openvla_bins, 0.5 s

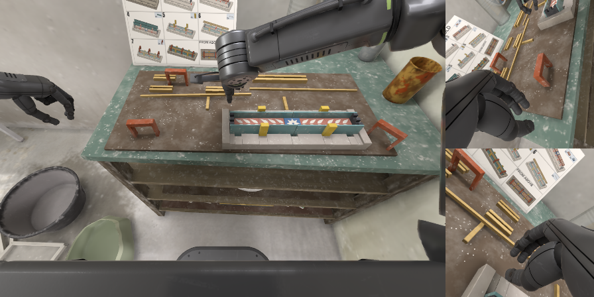R 19 -147 515, 2 50 87, 3 -87 50, 16, tips 13 25 104, 20 54 105, 5 54 105, -8 34 55, -18 33 50. L -358 -70 410, 0 56 83, -71 58 -39, 15, tips 12 -25 105, 20 -53 106, 5 -53 105, -9 -34 55, -18 -33 50. Base. Head 0 56. Camera 1184, 0 -56 -83

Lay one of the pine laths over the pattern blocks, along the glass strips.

61 92 171 122 131 125 53 128 128 128 128 128 128 128 128 128 128 128 128 128 128 128 128 128 128 128 128 128 48 128 128 128 128 128 128 128 128 128 128 128 128 128 128 128 128 128 128 128 128
